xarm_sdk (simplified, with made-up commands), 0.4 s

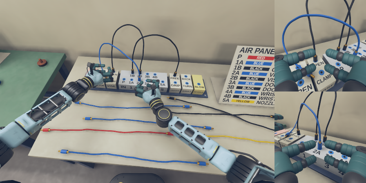R 568 -32 109, 93 34 -8, 35 -94 4, 15, tips 19 -16 109, 19 16 109, -19 16 109, -19 -16 109. L 638 153 134, 83 -51 -21, -52 -85 1, 18, tips 19 18 109, 19 -17 109, -19 -17 109, -19 17 109. Base. Head 0 54. Camera 126 1 644, 58 0 -81, 0 -100 0
right.set_servo_cartesian([568.1, -32.3, 109.0, 152.3, -84.6, 48.1])
right.set_gripper_position(115)
right.move_thumb(18.6, -15.6, 109.1)
right.move_index(18.6, 15.7, 109.2)
right.move_middle(-18.6, 16.1, 109.0)
right.move_ring(-18.6, -16.1, 109.2)
left.set_servo_cartesian([637.6, 153.0, 134.4, 177.5, -78.0, -28.8])
left.set_gripper_position(138)
left.move_thumb(18.5, 17.6, 109.0)
left.move_index(18.6, -16.7, 108.9)
left.move_middle(-18.6, -16.5, 108.9)
left.move_ring(-18.6, 16.5, 109.0)
base.move(0.0, 0.0, 0.0)
head.move(0.0, 54.4)

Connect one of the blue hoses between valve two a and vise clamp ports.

right.set_servo_cartesian([568.2, -32.7, 108.9, 151.9, -84.6, 48.5])
right.set_gripper_position(116)
right.move_thumb(18.6, -15.4, 109.0)
right.move_index(18.6, 15.6, 109.3)
right.move_middle(-18.6, 16.0, 109.1)
right.move_ring(-18.6, -16.0, 109.3)
left.set_servo_cartesian([644.2, 174.2, 118.7, 167.0, -63.3, -7.1])
left.set_gripper_position(151)
left.move_thumb(18.5, 18.4, 108.9)
left.move_index(18.6, -17.9, 108.9)
left.move_middle(-18.6, -17.6, 108.9)
left.move_ring(-18.6, 17.7, 109.0)
base.move(0.0, -0.1, 0.0)
